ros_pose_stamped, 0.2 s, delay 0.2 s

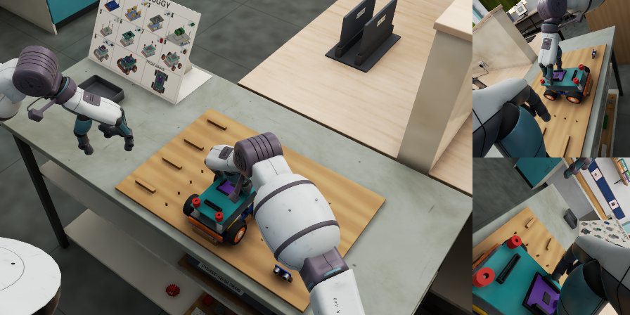R 806 10 887, 34 0 -94, 2 100 1, 43, tips 21 14 153, 21 101 155, 9 54 92. L 637 258 992, 0 1 -100, -71 71 1, 48, tips 22 -11 153, 21 -104 155, 8 -55 93. Base. Camera 111 -545 1905, 54 42 -72, 61 -79 0
right_pose: {position: {x: 0.8065, y: 0.0100, z: 0.8874}, orientation: {x: 0.013, y: 0.985, z: 0.003, w: 0.171}}
right_gripper: {position: 0.0429}
right_thumb: {thumb_x: 0.0212, thumb_y: 0.0143, thumb_z: 0.1531}
right_index: {index_x: 0.0213, index_y: 0.1011, index_z: 0.1549}
right_middle: {middle_x: 0.0087, middle_y: 0.0541, middle_z: 0.0919}
left_pose: {position: {x: 0.6374, y: 0.2577, z: 0.9920}, orientation: {x: -0.384, y: 0.923, z: 0.005, w: 0.002}}
left_gripper: {position: 0.0480}
left_thumb: {thumb_x: 0.0216, thumb_y: -0.0111, thumb_z: 0.1530}
left_index: {index_x: 0.0213, index_y: -0.1044, index_z: 0.1548}
left_middle: {middle_x: 0.0084, middle_y: -0.0545, middle_z: 0.0929}
base: {forward: 0.0000, left: 0.0000, turn_left: 0.000}

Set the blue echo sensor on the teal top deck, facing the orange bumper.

right_pose: {position: {x: 0.8065, y: 0.0099, z: 0.8963}, orientation: {x: 0.013, y: 0.985, z: 0.003, w: 0.171}}
right_gripper: {position: 0.0420}
right_thumb: {thumb_x: 0.0214, thumb_y: 0.0154, thumb_z: 0.1531}
right_index: {index_x: 0.0210, index_y: 0.1020, index_z: 0.1549}
right_middle: {middle_x: 0.0088, middle_y: 0.0540, middle_z: 0.0927}
left_pose: {position: {x: 0.6375, y: 0.2577, z: 0.9916}, orientation: {x: -0.384, y: 0.923, z: 0.005, w: 0.002}}
left_gripper: {position: 0.0476}
left_thumb: {thumb_x: 0.0217, thumb_y: -0.0113, thumb_z: 0.1530}
left_middle: {middle_x: 0.0084, middle_y: -0.0539, middle_z: 0.0928}
